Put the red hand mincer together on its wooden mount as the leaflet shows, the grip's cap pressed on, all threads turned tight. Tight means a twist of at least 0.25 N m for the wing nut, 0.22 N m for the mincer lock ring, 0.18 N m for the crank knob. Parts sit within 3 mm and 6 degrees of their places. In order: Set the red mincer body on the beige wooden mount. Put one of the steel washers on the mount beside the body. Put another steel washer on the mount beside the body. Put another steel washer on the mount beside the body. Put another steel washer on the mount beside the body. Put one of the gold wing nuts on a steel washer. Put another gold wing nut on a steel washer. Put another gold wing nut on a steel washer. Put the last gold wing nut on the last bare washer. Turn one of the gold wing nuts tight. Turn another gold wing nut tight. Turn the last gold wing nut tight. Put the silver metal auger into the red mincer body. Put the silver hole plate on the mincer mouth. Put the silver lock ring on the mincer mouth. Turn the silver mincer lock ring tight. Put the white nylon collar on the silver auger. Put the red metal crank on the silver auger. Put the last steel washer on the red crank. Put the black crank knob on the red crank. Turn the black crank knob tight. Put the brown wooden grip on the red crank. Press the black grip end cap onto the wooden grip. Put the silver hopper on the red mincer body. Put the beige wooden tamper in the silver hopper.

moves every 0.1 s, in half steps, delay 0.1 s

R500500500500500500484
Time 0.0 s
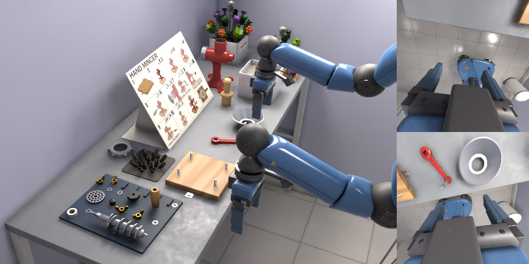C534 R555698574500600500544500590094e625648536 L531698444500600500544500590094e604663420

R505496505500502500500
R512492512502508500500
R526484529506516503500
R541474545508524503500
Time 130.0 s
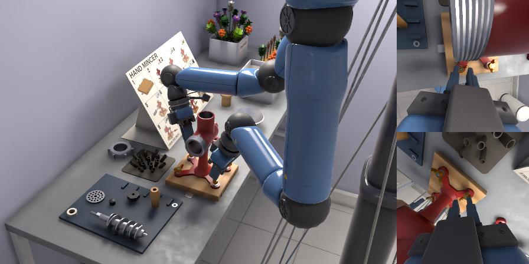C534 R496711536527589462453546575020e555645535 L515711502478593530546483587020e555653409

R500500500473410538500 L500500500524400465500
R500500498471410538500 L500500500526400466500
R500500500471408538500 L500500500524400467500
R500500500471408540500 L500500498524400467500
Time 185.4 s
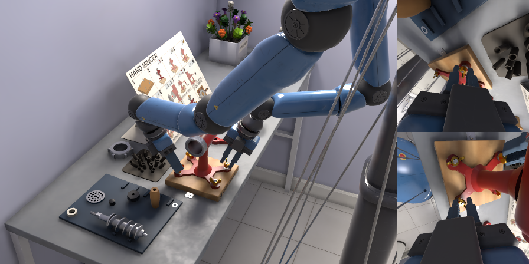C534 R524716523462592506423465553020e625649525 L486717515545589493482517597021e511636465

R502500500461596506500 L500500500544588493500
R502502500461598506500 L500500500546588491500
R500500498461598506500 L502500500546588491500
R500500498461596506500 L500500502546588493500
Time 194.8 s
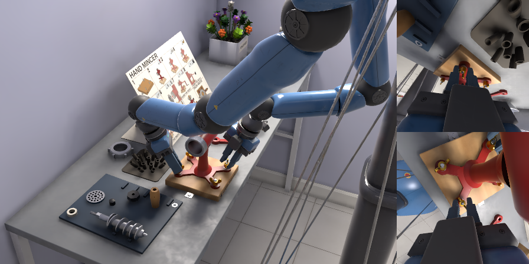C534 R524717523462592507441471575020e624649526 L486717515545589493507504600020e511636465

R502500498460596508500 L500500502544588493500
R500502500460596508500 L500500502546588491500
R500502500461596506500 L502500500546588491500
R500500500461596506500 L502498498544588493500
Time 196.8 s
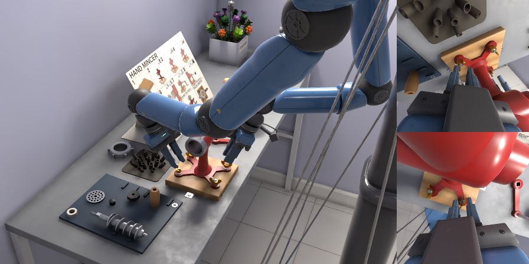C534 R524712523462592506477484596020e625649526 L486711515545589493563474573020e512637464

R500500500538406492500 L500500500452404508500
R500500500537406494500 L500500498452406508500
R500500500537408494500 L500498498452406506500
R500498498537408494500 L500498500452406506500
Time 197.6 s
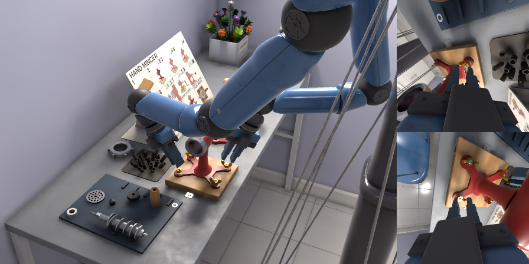C534 R524712522462592506408464485020e625649526 L486711515546589493439537570020e512637463

R500500500537408494500 L502500500452406508500
R502500500537406494500 L500498500452406508500
R500502500536414494500 L500502500456412507500
R500520500521448495500 L500522500473444504500
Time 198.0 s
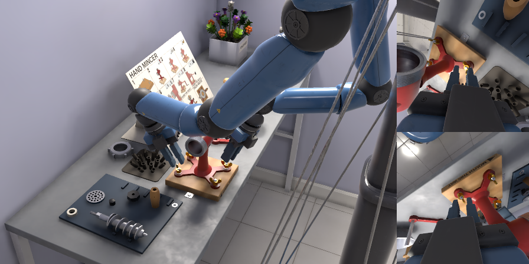C534 R524712523462592506449485416020e625649526 L486711515545589493411544488020e512637463

R500534500504488499500 L500538500494486501500
R500526500485538504500 L500528500517536497500
R500508500469578505500 L500510500536572494500
R500500500463594506500 L500500500544584493500
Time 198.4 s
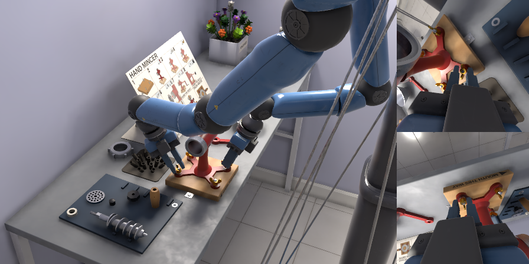C534 R524717523463593506444483419020e624649525 L486717515546589493411545492020e510635466

R500498500462596508500 L500500498546588493500
R500500500460596508500 L498502498546588493500
R502500500461596506500 L498502498546588493500
R502502502461598506500 L498502500546588493500
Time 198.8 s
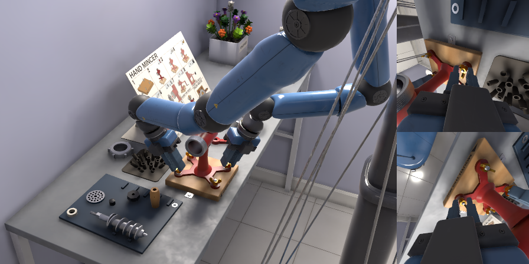C534 R524717522462592506410464476020e624649525 L486717515546589493427542554020e510635466

R502502502461598506500 L498502500546588493500
R502502502461596506500 L500500500546588493500
R502502500461596506500 L500500502546588493500
R502502500461596506500 L500500502546588493500
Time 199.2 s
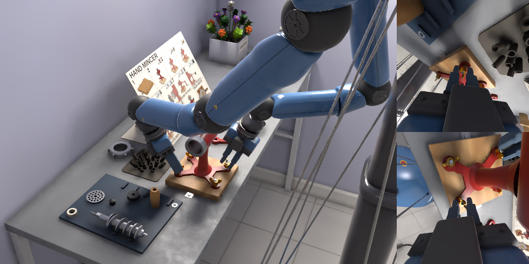C534 R524717523462592506422465552020e624649525 L486717515546589493482517597020e511635465

R502500500461596506500 L500500502544588493500
R500500498461598506500 L502500500544588493500
R500500498461598506500 L502498500546588493500
R500500500460596508500 L502500500546588493500
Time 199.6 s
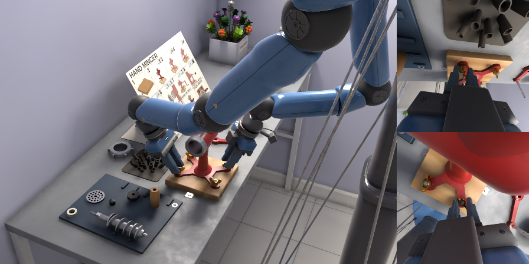C534 R524717523463593507482486597020e624649525 L486717515545589493547483586020e510635465

R500500500460596508500 L500500500544588493500
R500498500460598508500 L500500498544588493500
R500498500464590506500 L500500498542582493500
R500498502479556505500 L500500498525552496500
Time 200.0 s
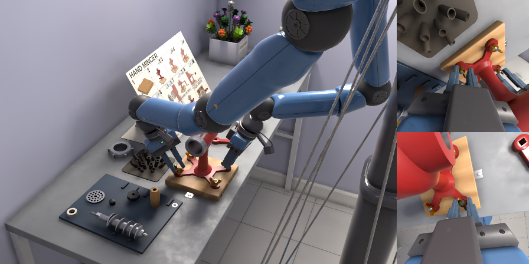C534 R524717522463593506553516583020e624649525 L486717515545589493586458528020e511635465

L498500498508518499500
hold
R498498502500500500500
hold
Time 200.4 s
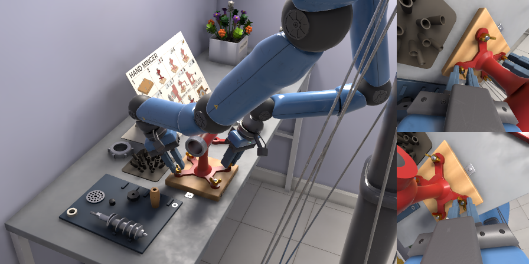C534 R524717522462592506572525565020e624649525 L486717515545589493589455503020e511635465

R500496500502496500500 L498502498
R500480500506484499500
R500466500512468498500 L498498498498496500500
R500474500525442496500 L498480498492484501500
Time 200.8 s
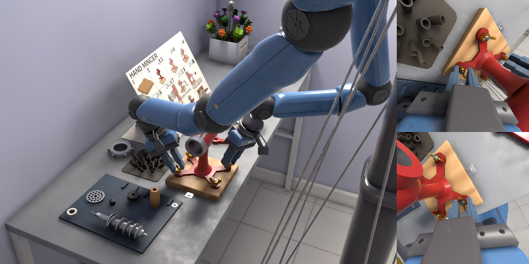C534 R524714523462592506566522572020e625649525 L486717515545589493589455503020e511635465

R500490500534418493500 L498462498483468503500
R500498500537408494500 L500470500471442505500
R498500500537408494500 L502490500458418507500
R500500500537408494500 L502500500452408506500
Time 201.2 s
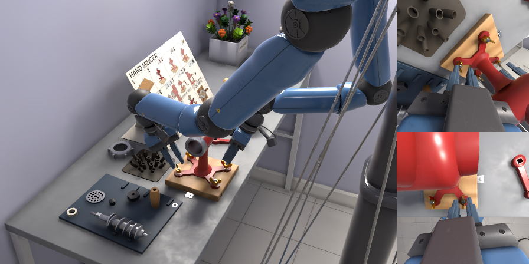C534 R524712523462592506520502598020e625649525 L486712515545589493585459532020e512637463

R500500500537408494500 L500500500452406506500
R500500500537408494500 L500498502452406508500
R500500500538408492500 L500500500452406508500
R500500500538408492500 L500500500452404508500
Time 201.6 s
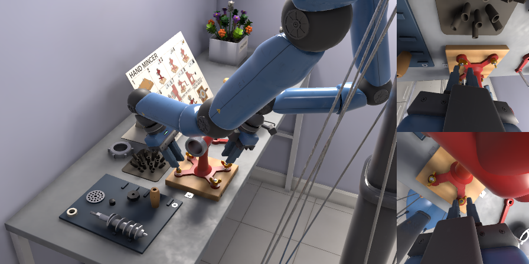C534 R524712523462592506445472579020e625649526 L486711515545589493533491594020e512637463

R500500500537406494500 L500500498452404506500
R500500500537406494500 L500500500452406506500
R500498500537408494500 L500498500452406508500
R500498500537408494500 L500498500452406508500
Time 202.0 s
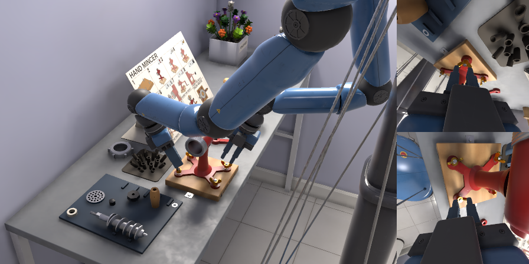C534 R524712523463593506408462513020e625649525 L486711515545589493462526589020e512637463

R500500500537408494500 L500500500452404508500
R500500498537408494500 L500500500452404508500
R500500498537406494500 L500500500452406506500
R500500500537408494500 L500500500452406506500
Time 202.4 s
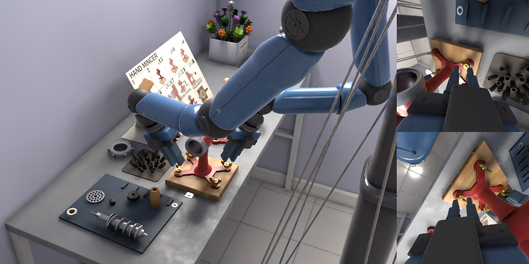C534 R524712522463592506424473441020e625649526 L486712515545589493415545527020e512637463

R500502502536414494500 L500502500454412507500
R500520500521446495500 L502522498471446505500
R500536500504488499500 L500538500494488501500
R500526500485540504500 L500528500519534497500
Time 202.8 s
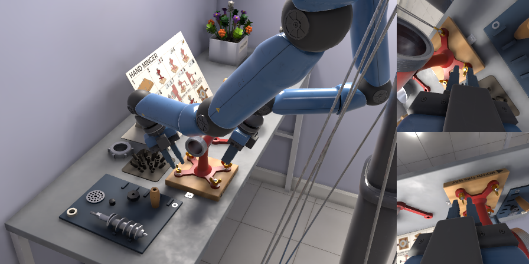C534 R524714523463593506462491408020e625649525 L486714515545589493414542471020e512636464

R500506500468578507500 L500508500537570496500
R502500500463594506500 L500502500544586493500
R502500500461596506500 L500502498544588493500
R500500500460596508500 L498500498546588493500
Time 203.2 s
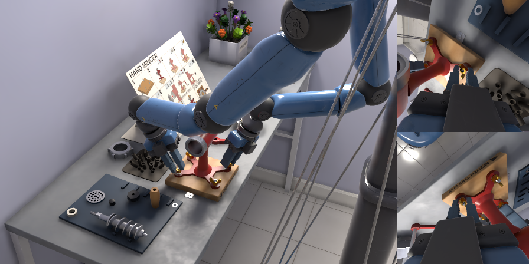C534 R524717523463593506425474440020e624649525 L486717515546589493413546520020e510635466

R500500500461598506500 L498502498546588493500
R502500502461598506500 L498502500546588493500
R502502502461596506500 L498500502546588493500
R502502502461596506500 L500500502546588493500
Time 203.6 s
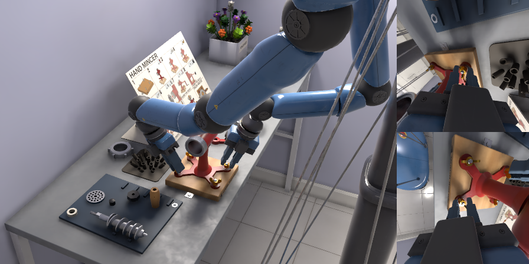C534 R524717522462592506409462515020e624649525 L486717515546589493451531581020e511635465

R502502500461596506500 L500500500544588493500
R502500500461598506500 L502500500544588493500
R502500498461596506500 L502500502546588493500
R500500498461596506500 L500500502546588493500
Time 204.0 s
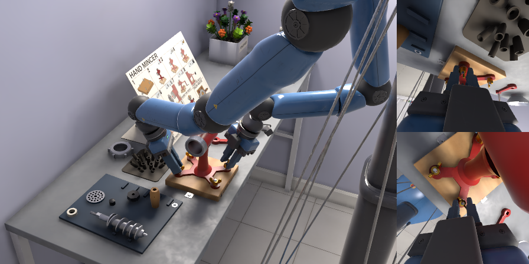C534 R524717523462592506456476587020e624649525 L486717515545589493524496597020e511635465

R500500500461598506500 L500500500546588493500
R500500500460596508500 L502498500546588493500
R500500500460596508500 L502498500544588493500
R500500500461598506500 L500500498544590493500
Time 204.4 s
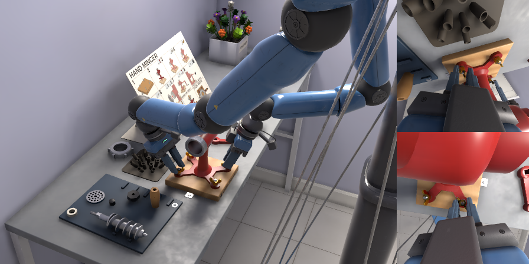C534 R524717523462592506519501598020e625649525 L486717515545589494572468562020e511636465

R500498500464590506500 L500500498542582493500
R500498502479556505500 L500500498525550496500
L498502498508518499500
hold
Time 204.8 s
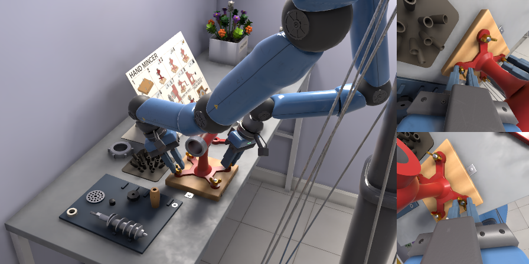C534 R524717522463593506571524567020e624649526 L486717515545589493589455505020e511635465

R500500502500500500500
hold
R500496502502496500500
R500480502506484499500
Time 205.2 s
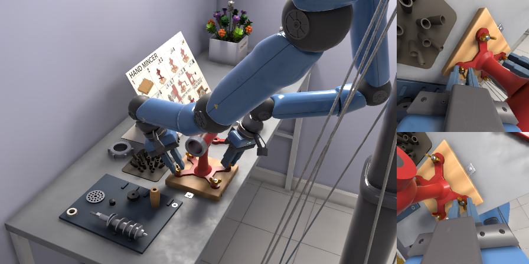C534 R524717522462592506571525566020e625649525 L486717515545589493589455503020e511635465

R500464500514468498500 L498498498498496500500
R498474500525442496500 L498478498492484501500
R498490500534418493500 L498462498483468503500
R500498500537408494500 L500472500469442505500
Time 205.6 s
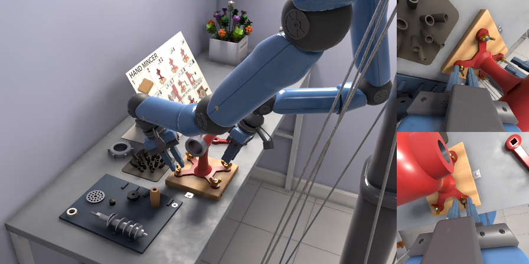C534 R524712523463593506537509592020e625649525 L486713515545589493588456517020e512637464

R500500500537408494500 L502490500456418507500
R500500500537408494500 L502498500452408508500
R500500500537408494500 L500500500452406508500
R500500500537408494500 L500500500452404506500
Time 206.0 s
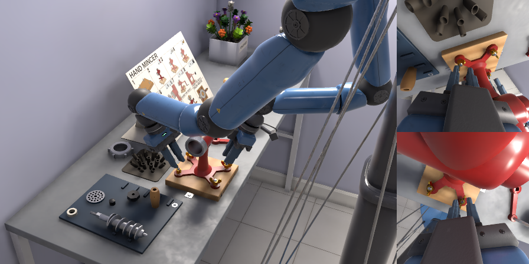C534 R524712523462592506476484596020e625649525 L486712515545589492563474573020e512637463

R500500500538408492500 L500500500452404506500
R500500500538408492500 L500500500452406508500
R500500500537406494500 L500500500452406508500
R500500500537406494500 L500500498452406508500
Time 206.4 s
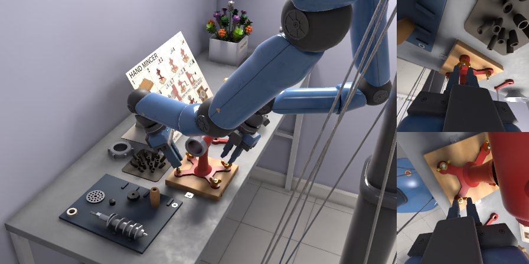C534 R524712523463593506421465550020e625649526 L486712515545589493497510599020e512637464

R500498500537408494500 L500500498452406508500
R500498500537408494500 L500500500452404508500
R500500500537408494500 L500498500452404508500
R500500498537408494500 L500498500452406506500
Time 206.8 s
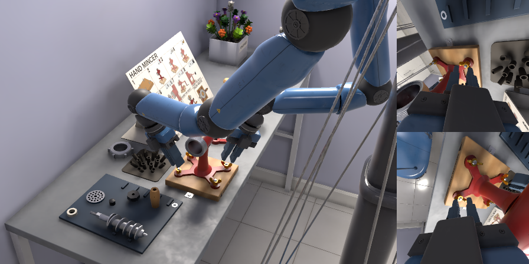C534 R524712523463593506410465476020e625649525 L486712515545589493433539563020e512637463

R500500498537406494500 L500500500452406506500
R500500500537408494500 L500500500452406508500
R502502502536414494500 L500504500454412509500
R502520500521446495500 L502522500473446506500
